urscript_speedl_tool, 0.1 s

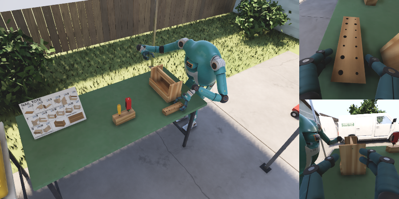R 67 1135 1871, 53 1 -85, -85 0 -53, 50, tips 0 -34 145, 12 33 146, -12 33 146. L 336 1331 1354, -65 62 -43, -56 -1 83, 82, tips 0 49 145, 12 -48 147, -12 -52 147. Base. Camera 1359, 3 68 73, 100 -5 0

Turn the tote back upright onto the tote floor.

speedl(in_tool([0.000, 0.000, 0.000, 0.00, 0.00, 0.00]), a=5) # right
rq_move(154) # right
set_thumb([0.000, 0.000, 0.000]) # right
set_index([0.000, 0.000, 0.000]) # right
set_middle([0.000, 0.000, 0.000]) # right
speedl(in_tool([0.088, -0.003, -0.071, 0.00, 0.00, 0.00]), a=5) # left
rq_move(90) # left
set_thumb([0.000, 0.000, 0.000]) # left
set_index([0.000, 0.000, 0.000]) # left
set_middle([0.000, 0.024, 0.010]) # left
set_base([0.000, 0.000, 0.00])
